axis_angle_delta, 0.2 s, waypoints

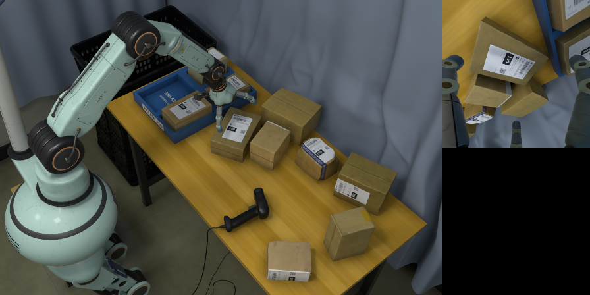R 613 26 182, 33 1 -94, 83 47 30, 142, tips 0 -93 140, 81 46 140, -80 47 140. Base. Camera -182 -999 1467, 39 53 -76, 80 -60 -1

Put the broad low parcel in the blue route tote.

position: -0.6 -2.0 0.1; rotation: -0.44 0.57 0.69 2.2; thumb: 0.0 -0.1 0.0; index: 0.0 0.0 0.0; middle: 0.0 0.0 0.0
base: 0.0 0.0 0.0
